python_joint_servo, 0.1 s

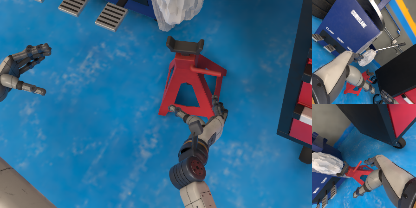R joints 19 21 -47 100 -12 -49 141, 525 3 311, 55 76 -34, 68 -65 -34, 96, tips 15 -12 123, 21 102 125, 4 106 125, -13 107 122, -28 104 102. L joints -6 17 49 97 98 -70 13, 411 344 422, 49 -87 -6, -87 -49 -3, 96, tips 15 12 123, 21 -106 124, 4 -106 125, -13 -107 122, -28 -104 102. Torso joints 20. Camera 83 -305 1441, 32 31 -89, 47 -87 -14
right.servo_j([0.338, 0.360, -0.822, 1.748, -0.206, -0.852, 2.463])
right.gripper.move(0.096)
right.move_thumb(0.015, -0.012, 0.123)
right.move_index(0.021, 0.102, 0.125)
right.move_middle(0.004, 0.106, 0.125)
right.move_ring(-0.013, 0.107, 0.122)
right.move_little(-0.028, 0.104, 0.102)
left.servo_j([-0.101, 0.294, 0.854, 1.689, 1.718, -1.217, 0.231])
left.gripper.move(0.096)
left.move_thumb(0.015, 0.012, 0.123)
left.move_index(0.021, -0.106, 0.124)
left.move_middle(0.004, -0.106, 0.125)
left.move_ring(-0.013, -0.107, 0.122)
left.move_little(-0.028, -0.104, 0.102)
torso.move(0.020)

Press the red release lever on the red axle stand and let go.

right.servo_j([0.322, 0.385, -0.815, 1.795, -0.193, -0.870, 2.457])
right.move_index(0.021, 0.105, 0.124)
